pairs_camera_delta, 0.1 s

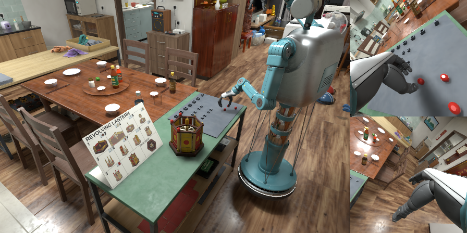R 587 -775 1584, 1 83 55, -62 -43 66, 96, tips 15 -12 123, 21 106 124, 4 106 125. L 381 -87 1689, -1 83 55, 99 7 -10, 38, tips 15 -20 124, 21 -73 126, 4 -74 126. Base. Camera 927, 0 -83 -55

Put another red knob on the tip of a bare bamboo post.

R: position x=+0 y=+0 z=+0 | L: position x=+8 y=+6 z=+12 rotation rx=+0.4 ry=-0.3 rz=-0.6 grip=-1 thumb thumb_x=+1 thumb_y=+0 thumb_z=+0 index index_x=+0 index_y=+0 index_z=+0 middle middle_x=+0 middle_y=+0 middle_z=+0 | base forward=+0 left=+0 turn_left=+0.0
